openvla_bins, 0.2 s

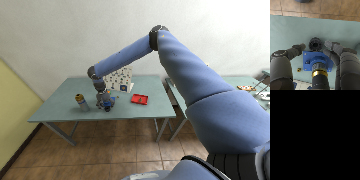R -256 150 821, 1 75 66, -100 3 -3, 61, tips 0 -42 176, 15 41 178, -15 41 178. Base. Head -16 41. Camera 706, 0 -75 -66

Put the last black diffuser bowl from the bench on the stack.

129 138 138 128 128 128 87 128 131 128 128 126 128 128 126 128 128 128 128 128 128
